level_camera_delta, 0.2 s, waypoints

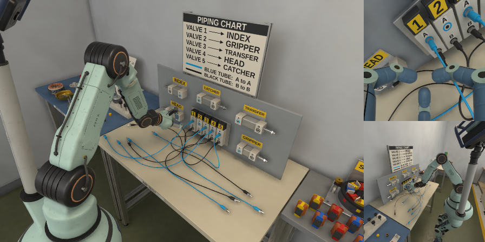R -20 660 1000, 60 50 62, -3 79 -61, 24, tips 0 -20 132, 18 10 133, -17 10 133. Base. Camera 799, 0 55 84, 100 0 0

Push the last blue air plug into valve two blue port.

R473507499484490503500t500500500i500501500m500500500 B500500500
